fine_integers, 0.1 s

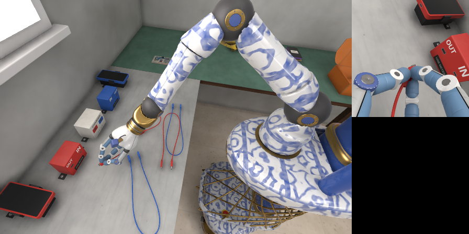R 650 191 883, 55 57 -61, 73 -69 0, 3, tips 0 -8 145, 7 4 148, -9 8 146. Base. Camera 385 415 1447, 9 -64 -76, -98 -19 5
65008,19112,88315,-23376,-10076,-11516,292,0,-848,14496,714,398,14840,-860,797,14603,0,0,0

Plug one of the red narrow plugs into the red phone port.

65439,23637,88265,-23376,-6662,-11295,0,0,-287,14194,512,325,14773,-144,131,14162,0,-2,0
